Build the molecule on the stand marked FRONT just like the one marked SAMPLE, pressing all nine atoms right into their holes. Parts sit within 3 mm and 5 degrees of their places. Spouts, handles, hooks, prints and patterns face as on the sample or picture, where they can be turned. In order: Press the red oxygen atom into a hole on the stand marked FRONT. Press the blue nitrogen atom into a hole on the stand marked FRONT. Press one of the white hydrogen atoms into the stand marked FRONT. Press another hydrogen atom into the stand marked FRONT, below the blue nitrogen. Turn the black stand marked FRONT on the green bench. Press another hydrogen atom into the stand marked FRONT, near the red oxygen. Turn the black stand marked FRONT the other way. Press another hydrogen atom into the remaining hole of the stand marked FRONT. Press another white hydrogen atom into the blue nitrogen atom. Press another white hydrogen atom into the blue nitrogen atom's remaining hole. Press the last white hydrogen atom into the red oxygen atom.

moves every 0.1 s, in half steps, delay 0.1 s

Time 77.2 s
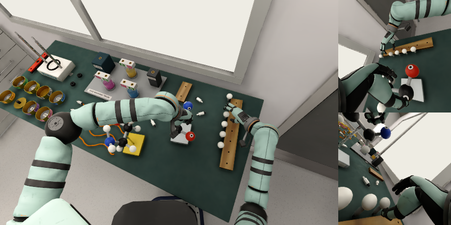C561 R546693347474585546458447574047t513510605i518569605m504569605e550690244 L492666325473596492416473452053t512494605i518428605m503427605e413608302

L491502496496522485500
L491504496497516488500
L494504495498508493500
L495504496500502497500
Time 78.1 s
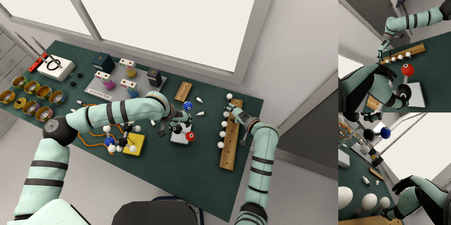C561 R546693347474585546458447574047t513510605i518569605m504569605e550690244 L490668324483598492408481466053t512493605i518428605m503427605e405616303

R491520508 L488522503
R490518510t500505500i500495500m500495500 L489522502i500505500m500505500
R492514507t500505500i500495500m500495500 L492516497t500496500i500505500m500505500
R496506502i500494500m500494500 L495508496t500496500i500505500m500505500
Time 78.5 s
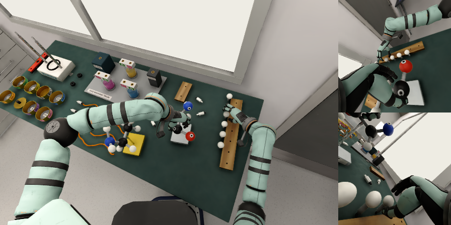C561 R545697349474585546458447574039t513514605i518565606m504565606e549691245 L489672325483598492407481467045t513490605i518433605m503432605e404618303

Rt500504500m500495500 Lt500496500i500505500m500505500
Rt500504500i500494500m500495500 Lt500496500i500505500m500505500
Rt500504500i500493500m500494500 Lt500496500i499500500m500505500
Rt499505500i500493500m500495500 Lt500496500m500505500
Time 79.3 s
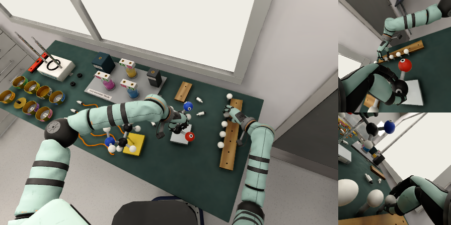C561 R545698349474585546458447574021t512520605i518554606m504554606e548691246 L488673325483598492407481467034t513484605i518437605m503438605e403619303

R498490499t502518495i500490496m500497497 Li500511498
R498482499501498496500t501514496i500492497m500497498 Lt501489498i500508499
R501470496500496487500t501514497i499491498m500496499 Li499507499
R506462492498494476500i499491497e520486510
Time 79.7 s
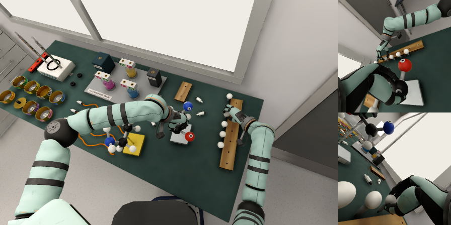C561 R545697349475585546457448573019t513521604i518553605m504554605e549690246 L488673325483598492407481467031t513483604i518440605m503440605e403619302

R508464489496490469500i499490497 Lt500488498m501504499
R510470487495488466500
R511474486494486465500t502515496
R511476486492486464500
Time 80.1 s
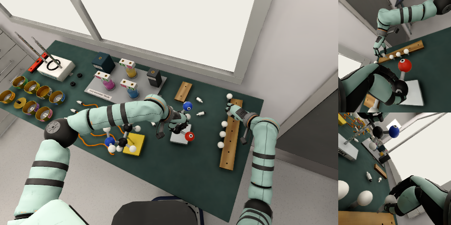C561 R547690347491590542442460571019t512521605i518552606m504554605e555687248 L488673325483598492407481467031t513484604i517440605m503440605e403619302

R511478486492488464500t502516496i499490497
R508480486494488465500e525480514
R505482484494488465500t502516495m500495498
R503482482494488465500i499489496 Lt500487497
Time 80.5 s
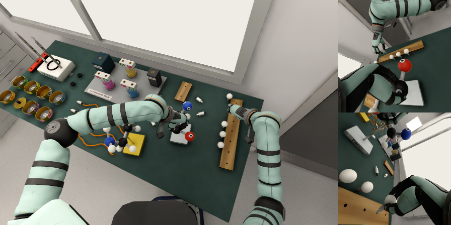C561 R551686344514592537426485566019t513521605i518553606m504554605e564681250 L488673325483598492407481467031t513484605i517440605m504440605e403619302

R500484483494488465500t502517495 Lt501485497i500508498m500505499
R498488483494488465500i499488496 Lt501483497i500509498
R495490484495490464500t502518495 L500498497t501483496i500510498m500506499
R493490482495490464500e507490510
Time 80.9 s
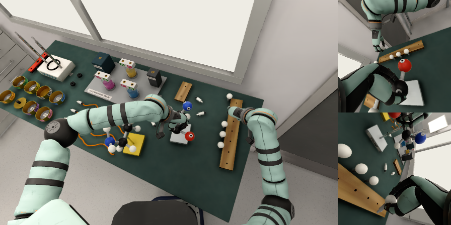C561 R552684341533588535420506560019t513521604i518552606m503554605e568677251 L488673325483598492407481467031t513484604i517440605m503440605e403619302

R490492480496490465500
R486494479498490463500
R483498480498490463500
R481500478498492463500
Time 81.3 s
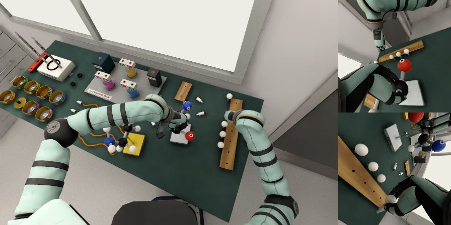C561 R551682337554576536421530554019t513522604i518553606m503554605e570675252 L488673325483598492407481467030t513483605i518441605m503440605e404619302

R478502476499492464500
R475504474500492463500
R469508472502492464500e484514501
R464510471502490464500e480518500
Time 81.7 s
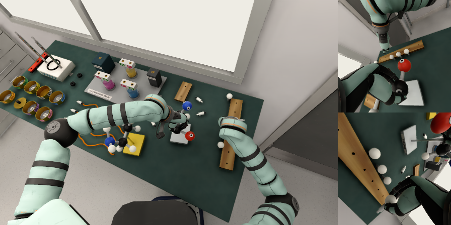C561 R546683332573556540431554548019t513522604i518553606m503554605e569676253 L488673325483598492407481467030t514483605i518441605m503440605e404619302

R463510470505490464500
R460510467506490465500
R453512462508488466500 Lt499483496
R450512460508488466500
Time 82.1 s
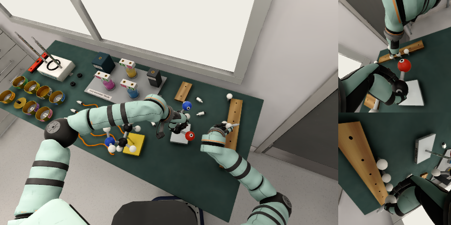C561 R539685326581536547443568546019t513522604i518553606m503554605e566679252 L488673325483598492407481467030t514483605i518441605m503440605e404619302

R444512461510486467500
R438514463511486468500
R430514467516486469500
R425512473516486469500
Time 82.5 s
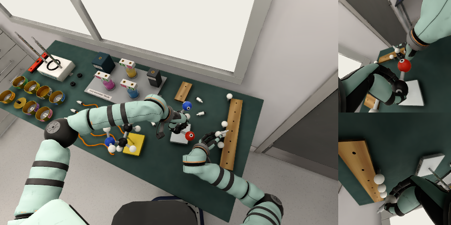C561 R527688319581511557457577546019t513522604i518553606m503554605e561683251 L488673325483598492407481467030t513483605i518441605m503440605e404619302

R419512481517486470500
R413514489518488473500e444510531
R410514497518488473500e435508536
R409512504519490472500e430506537
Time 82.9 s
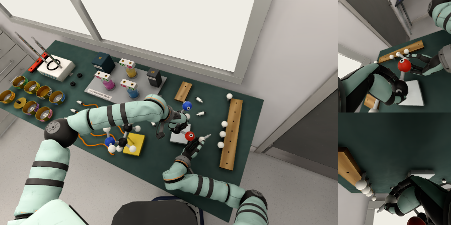C561 R509690315575485565470579553019t513522604i518553606m503554605e550686255 L488673325483598492407481467030t513483604i518441605m503440605e404619302

R408510509519492474500
R410508513518492476500
R422506514514492478500
R438504513512494481500
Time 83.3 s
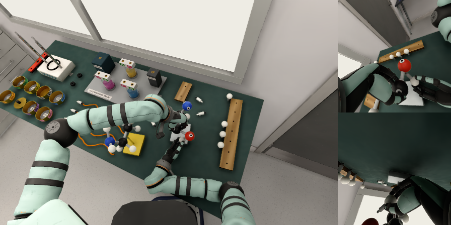C561 R489692317565461565483575563019t513522604i518553606m503554605e533688262 L488673325483598492407481467030t513483604i518441605m503440605e404619302

R457500510509494484500
R474496508507496488500
R489496504503498492500
R497494500
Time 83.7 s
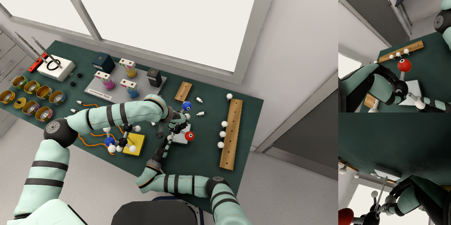C561 R478693320557448563490572569019t513522604i518553606m503554605e523686266 L488673325483598492407481467030t513483604i518441605m503440605e404619302

R501494498500498500500
hold
hold
hold
